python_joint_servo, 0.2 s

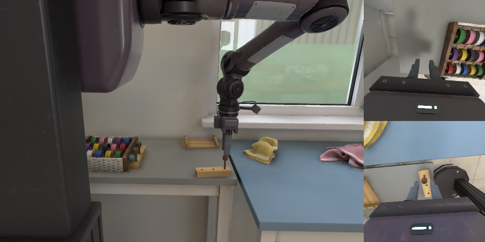R joints 91 84 -121 116 -62 -12 29, 331 -380 92, 0 0 -100, -100 1 0, 29. L joints 104 49 -126 105 -63 2 -37, 453 254 147, 0 0 -100, -1 -100 0, 24. Torso joints 799. Camera -468 -228 411, 96 0 -27, 0 -100 1
right.servo_j([1.582, 1.471, -2.111, 2.017, -1.082, -0.217, 0.501])
right.gripper.move(0.029)
left.servo_j([1.812, 0.863, -2.195, 1.834, -1.106, 0.039, -0.648])
left.gripper.move(0.024)
torso.move(0.799)

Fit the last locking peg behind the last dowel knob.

right.servo_j([1.579, 1.466, -2.111, 2.017, -1.079, -0.218, 0.506])
left.servo_j([1.812, 0.862, -2.195, 1.833, -1.106, 0.040, -0.649])
